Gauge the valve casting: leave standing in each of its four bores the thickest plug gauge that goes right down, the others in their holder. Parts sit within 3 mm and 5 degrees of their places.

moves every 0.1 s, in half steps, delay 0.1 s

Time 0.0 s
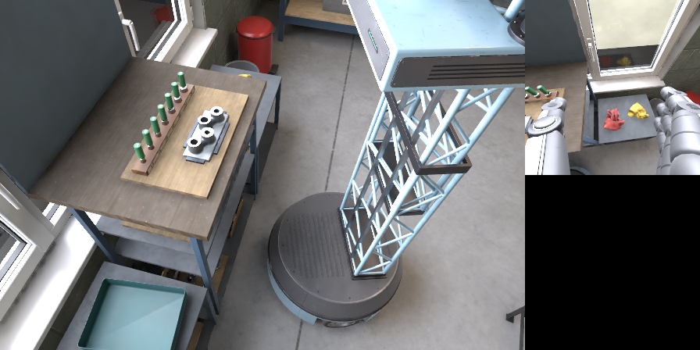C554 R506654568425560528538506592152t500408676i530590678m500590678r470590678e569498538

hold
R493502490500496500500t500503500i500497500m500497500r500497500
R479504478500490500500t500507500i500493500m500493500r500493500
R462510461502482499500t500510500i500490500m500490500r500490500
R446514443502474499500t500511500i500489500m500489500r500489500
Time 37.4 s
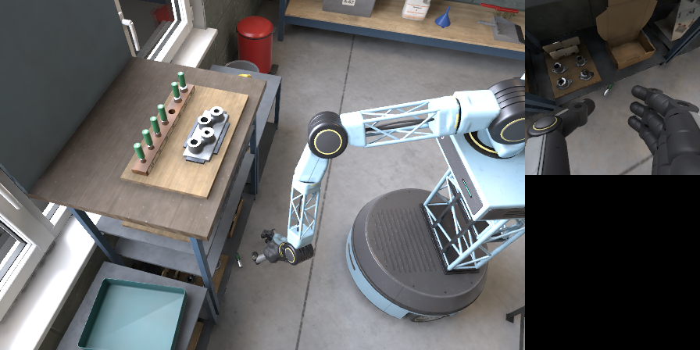C554 R506861416454579541566500575060t500457676i530540678m500541678r470541678e552701434

R500542500e501542502
R501540502e500540500
R500538500e500536500
R500536500e498536501
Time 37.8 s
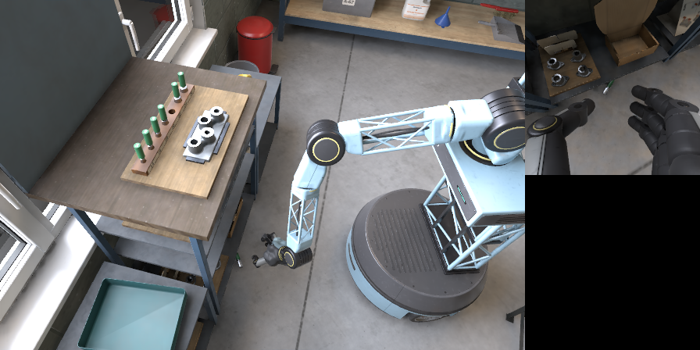C554 R506870416454579541566500575060t500457676i530540678m500541678r470541678e552710434

R500542500e500542500
R500540500e500542500
R500540500e500540500
R500542500e500542500
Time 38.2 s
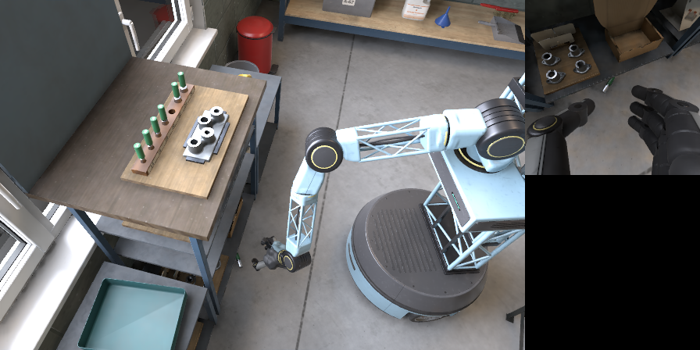C554 R506878416454579541566500575060t500457676i530540678m500541678r470541678e552719435

R500542500e500542500
R500542500e500542500
R500540500e498540501
R500544500e500544500
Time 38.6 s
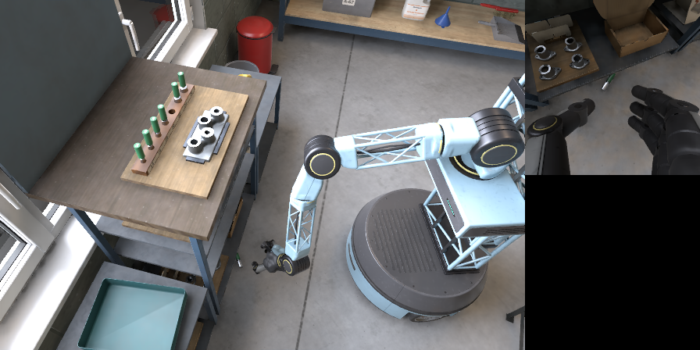C554 R506888416454579541566500575060t500457676i530540678m500541678r470541678e552728434

R500540500e498542501
R500544500e500544500
R500544500e500544500
R500546500e500544500
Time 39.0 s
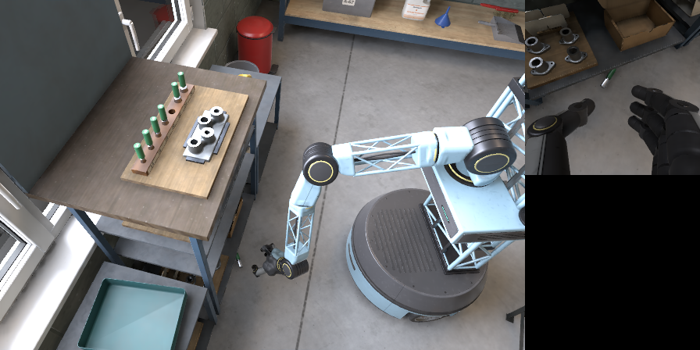C554 R506896416454579541566500575060t500457676i530540678m500541678r470541678e552735435

R500544500e500546500
R500542500e501542502
R500536500e500536500
R500536500e500536500
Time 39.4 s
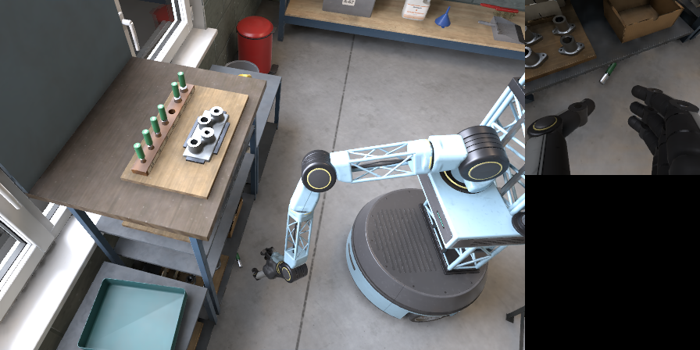C554 R506905416454579541566500575060t500457676i530540678m500541678r470541678e552745435

R500538500e500538500
R500534500e498534501
R500528500e497528502
R501520502e498520504
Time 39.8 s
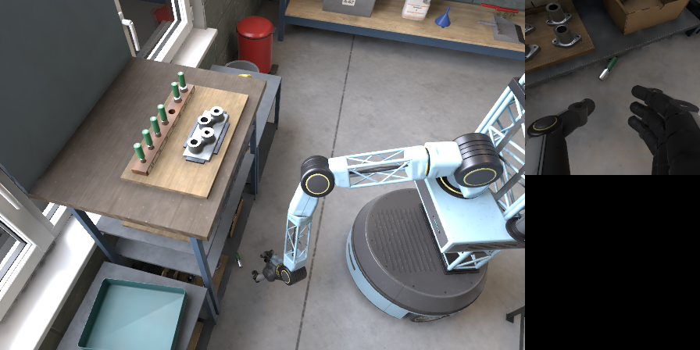C554 R506914416454579541566500575060t500457676i530540678m500541678r470541678e552754435

R500510500
hold
hold
hold
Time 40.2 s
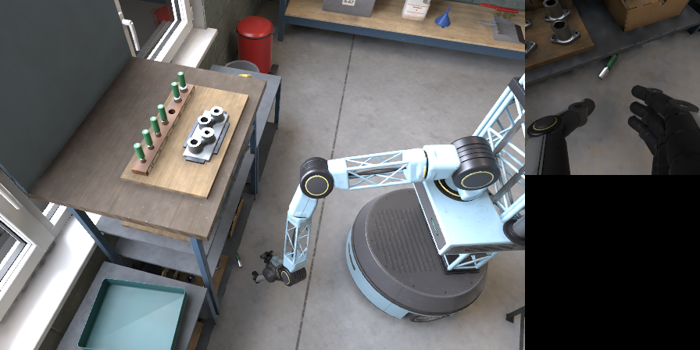C554 R506915416454579541566500575060t500457676i530540678m500541678r470541678e552755435

hold
Rt500495502i500509502m500505502r500509502
Rt500480505i500527503m500519504r500532503
Rt500465504i500556495m500531503r500564492
Rt500456499i500570482m500541499r500566483
Rt500467497i500550483m500531497r500552477
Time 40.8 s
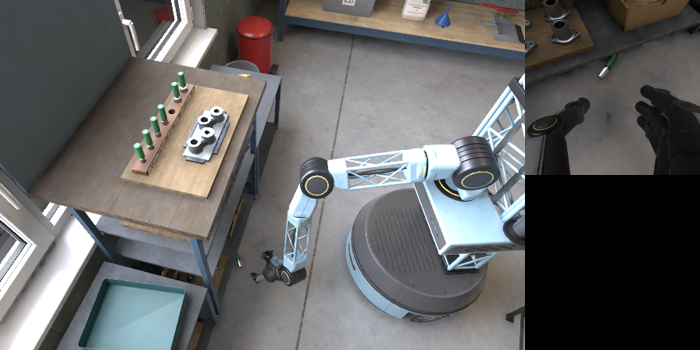C554 R506915416454579541566500575092t500442680i530566681m500557682r470571681e552755435

Rt500481496i500532481m500521496r500522487
Rt500489497i500514489r500512491
Rt500494498m500504499r500507495
Rt500498499m500499500
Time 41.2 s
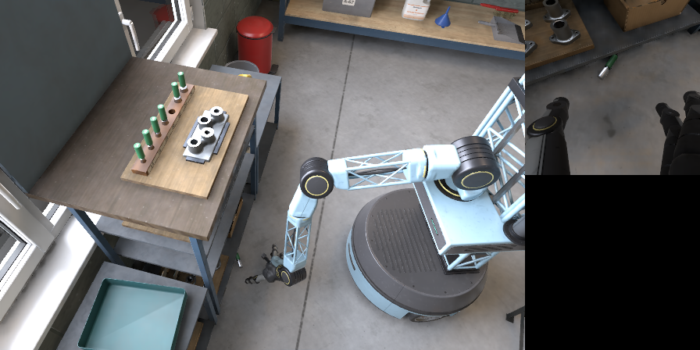C554 R506915416454579541566500575152t500410677i530620661m500589678r470619661e552755435

R492500499504500502500t500505499m500495500
R482500496506502505500t500508499m500491500
R472500493509502506500t500510499m500490500
R468500494513502508500t500510500m500490500
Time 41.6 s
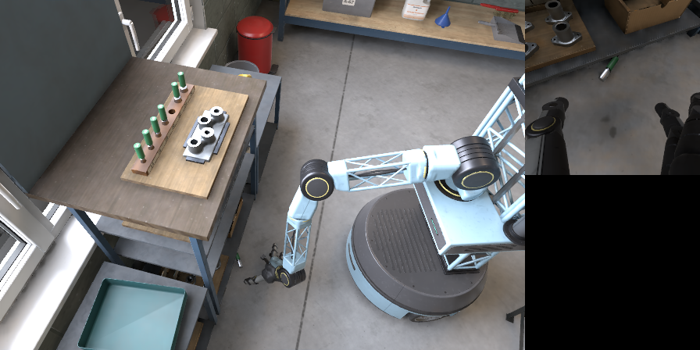C554 R504915415453577543566499575149t500412677i530624657m500585678r470625657e552756433

R466500490513502508500t500510500m500489500
R464500492514502509500t500508500m500489500
R464500492514502509500t500506500m500489500
R467500492513502508500t500506500m500489500
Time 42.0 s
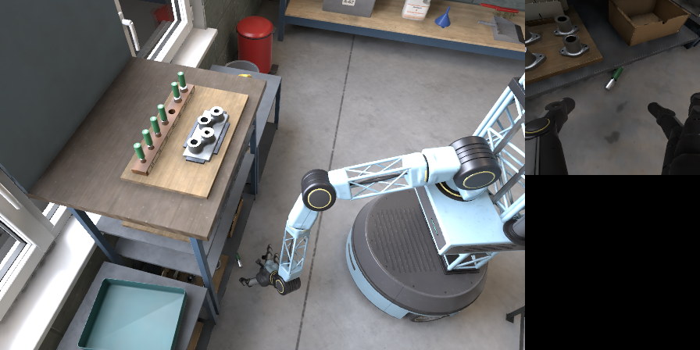C554 R496915414449569552568495573122t500424676i530624657m500570678r470625657e554764422

R466498490513502508500t500506500m500489500
R466500490514502509500t500508500m500489500
R470500492511502509500t500508499m500489500
R478500494509500506500t500509499m500488500
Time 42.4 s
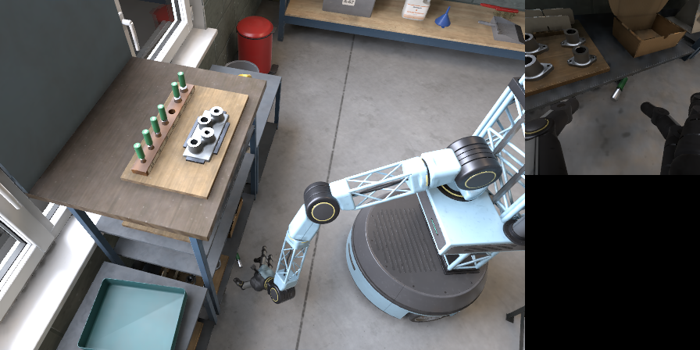C554 R488914412446560559569492572103t500431677i530624657m500557678r470625657e557771415

R488498497505500504500t500509500m500488500
Rt500509500m500488500
Rt500509500m500488500
Rt500509500m500488500
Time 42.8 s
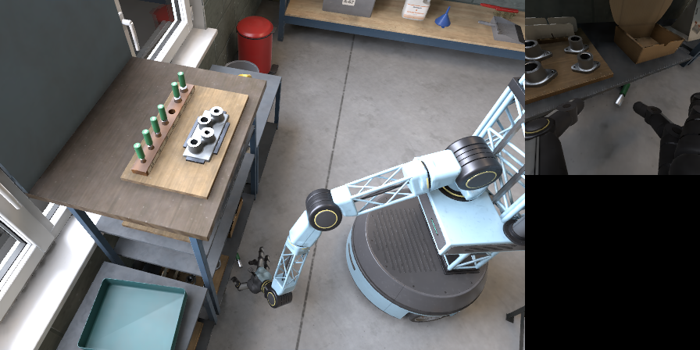C554 R486914412445557561570491571082t500439676i530624657m500545678r470625657e558773413

Rt500509500m500488500
R500502500t500510500m500494500
R500512500t500511500m500495500e500514500
R500530500t500512500e500530500
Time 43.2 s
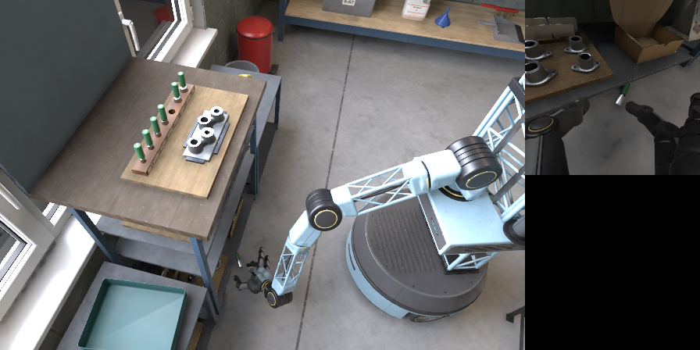C554 R486915412445557561570491571058t500451676i530624657m500532678r470625657e558774413

R500544500t500512500e502544499
R500548500t500512500e503550498
R500544500t500502499i500499501m500496499r500499501e502546499
R500542500t500504498i500495504m500491497r500496504e500542500
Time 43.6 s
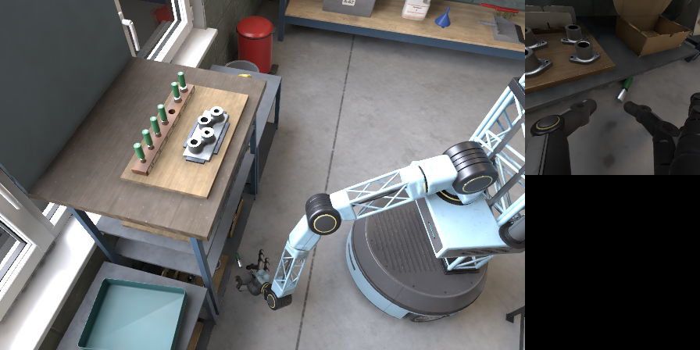C554 R486923412445557561570491571045t500462676i530624657m500530678r470625657e559781413

R500538500t500502500i500500499m500501500r500500499e500540500
R500532500t500502500i500501499m500501500r500500499e498532501
R500516500t500505500i500499501m500497500r500500499e494516502
R500504500t500502500i500502499m500503500r500503497e494504502
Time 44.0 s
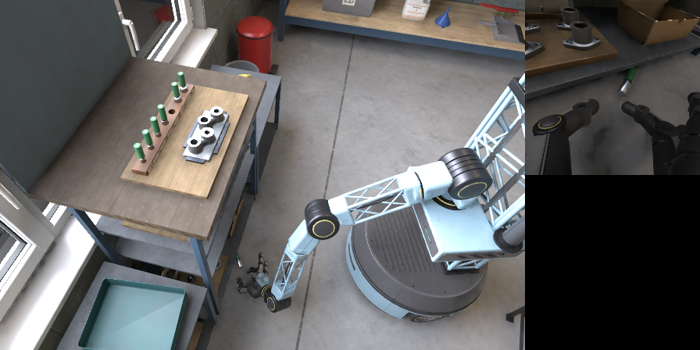C554 R486931412445557561570491571039t500465676i530623658m500527677r470621660e559790413

Rt500502500r500503497
Rm500505501r500503497
hold
R500502500r500503497
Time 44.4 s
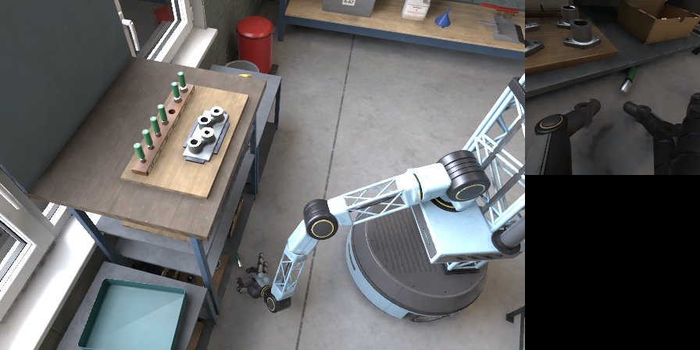C554 R486932412445557561570491571039t500468676i530625657m500530678r470617664e558790413

R497504512
R493508528r500505496
R490510537
R488508538
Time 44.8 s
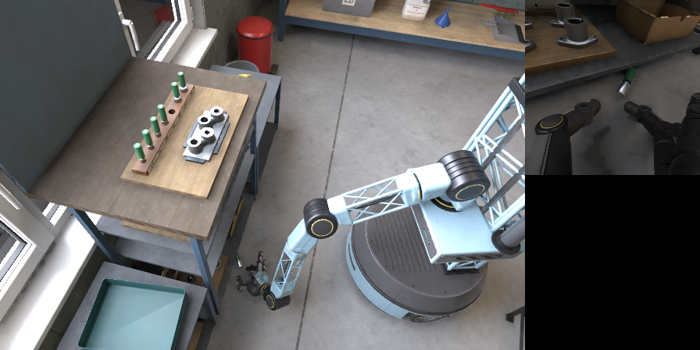C554 R485933415445557561570491571039t500468676i530625657m500530678r470617664e558791415

R489506535r500505496
R491506529r500505495
R493506525r500504496
R494504522
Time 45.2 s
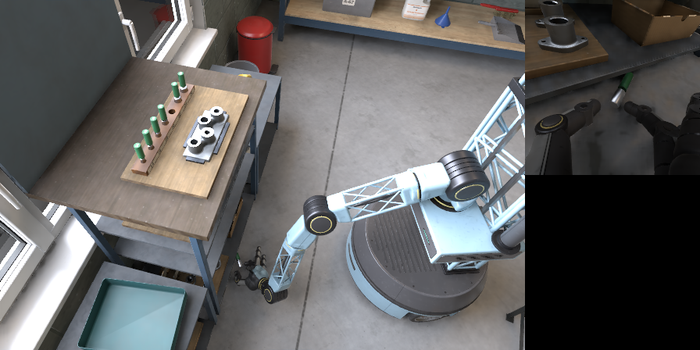C554 R483934422445557561570491571039t500468676i530625657m500530678r470623659e558792418

R493502520
R493502520
R493502520
R493502518
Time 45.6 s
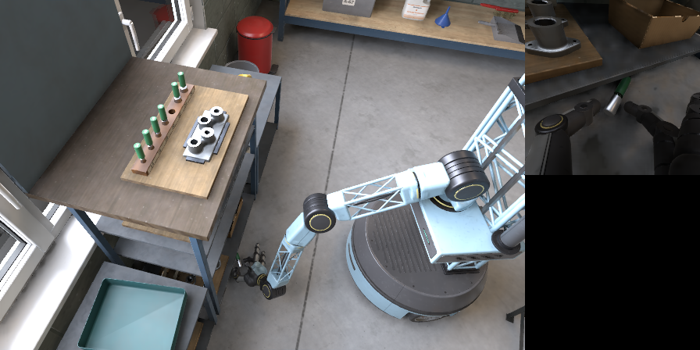C554 R481935427445557561570491571039t500468676i530625657m500530678r470625657e558792421

R495500511
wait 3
Rt500502500m500497500
Rt500506500m500494500
Rt500509500m500490500
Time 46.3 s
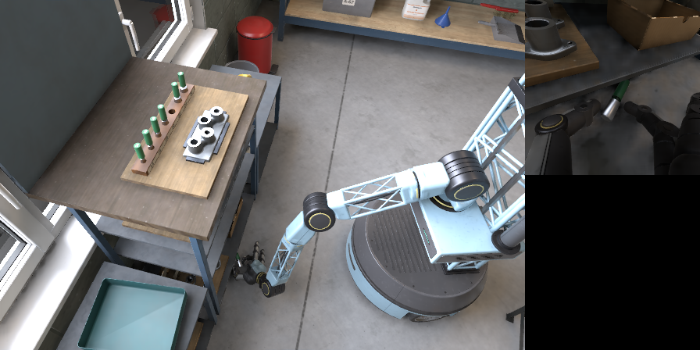C554 R481935429445557561570491571039t500468676i530625657m500530678r470625657e558792422

Rt500511500m500489500
Rt500501500m500497499r500499501
Rt500504499i500498502m500493498r500496504
Rt500505498i500493506m500491496r500493506
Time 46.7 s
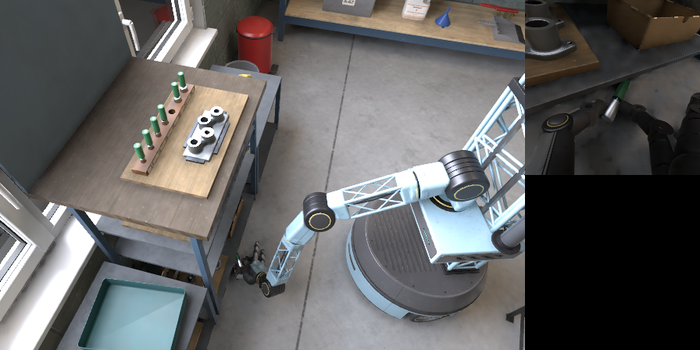C554 R481935429445557561570491571021t500476676i530625657m500521678r470625657e558792422

Rt500504499i500491508m500494498r500493506
R503500500i500491507m500496499r500492506
R510500497r500492506
R519498496i500497502r500492506
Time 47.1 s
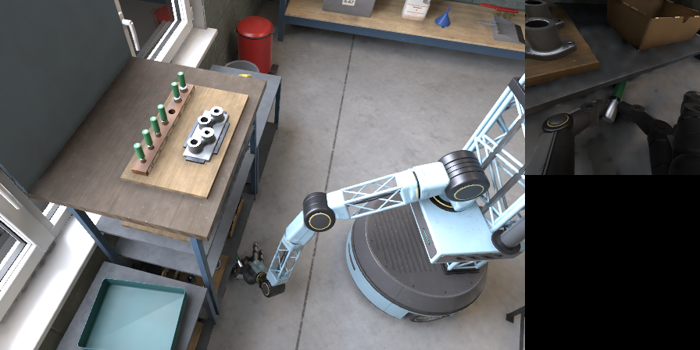C554 R481935429445557561570491571017t500477675i530617664m500518677r470617663e558792422

R525500494i500501499m500497499r500492505
R527500493t500503499m500497499
R535500490t500503499i500503498m500496499r500496502
R539502489500500500500t500504499i500502499m500495499r500494504
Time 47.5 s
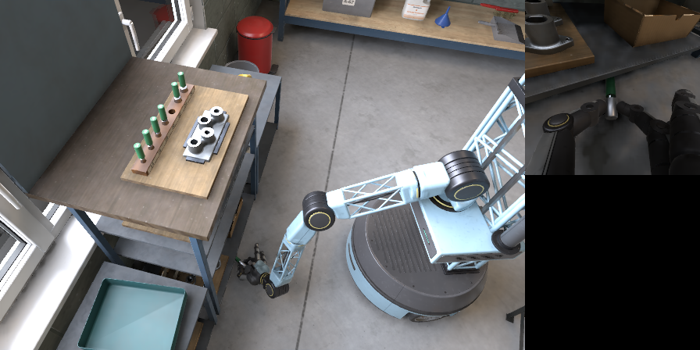C554 R486935427445557561569491571014t500478675i530609670m500516676r470607670e557790422

R542502489t500505499i500501499m500494498r500492504
R543502488i500499501m500493498r500492504
R545504487t500506498i500498501m500492497
R543506488i500496502r500496502
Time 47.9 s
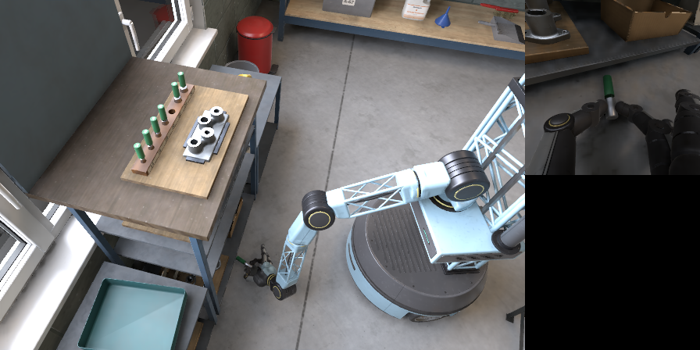C554 R495934426444557561569490572010t500480675i530610669m500514676r470598674e556788421

R543506488t500507498m500492497r500497501
R545508487i500495503
R547508486i500494503m500493498
R547508486i500494503m500493498r500501500
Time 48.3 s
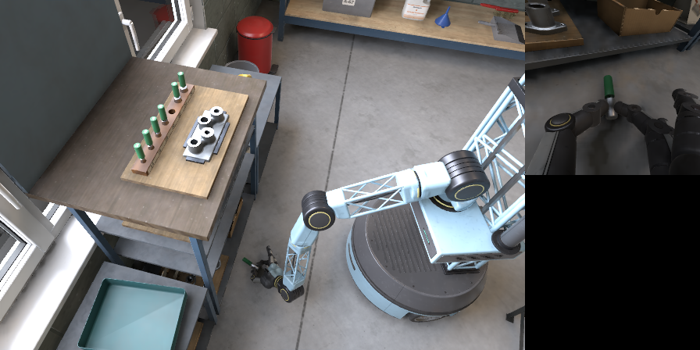C554 R503934423444557561568489572007t500482674i530605672m500512676r470593676e556786420

R545508487
R542508489t500506498i500496502
R536508491i500496502
R525510494t500505499m500494498
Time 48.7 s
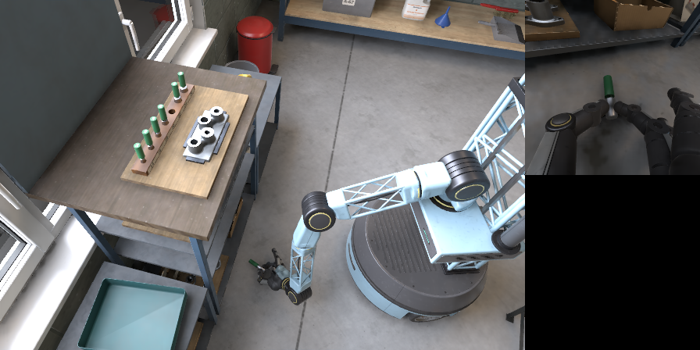C554 R510934422444557561568490572006t500482674i530599674m500512676r470593677e556786419

hold
R510510497t500504499i500498500m500495498
Rt500503499m500496499
Rt500502500i500500499m500498500r500504498
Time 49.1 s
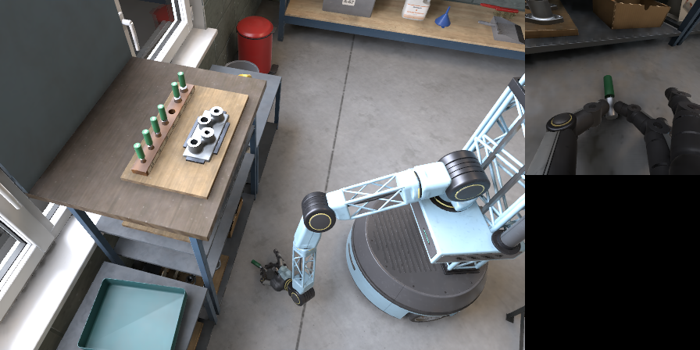C554 R512934421444556561568489572006t500483675i530595676m500512676r470592677e556786418

Rt500501500m500499500r500503499
R508508497t500501500i500501500m500499500r500501500
Rt500500499m500500499r500499500
R506506498t500499500m500501500
R506504498
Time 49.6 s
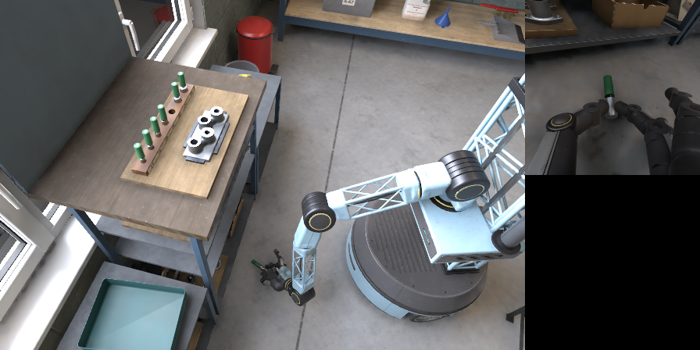C554 R513934421445557561569490572008t500481675i530596676m500513677r470592677e556786418

R506500498t500499500m500502500
R504494499t500496500m500505500
R502484499t500490500i500513493m500511500r500514494
R498472501494502499500t500487500i500520489m500514501r500524487
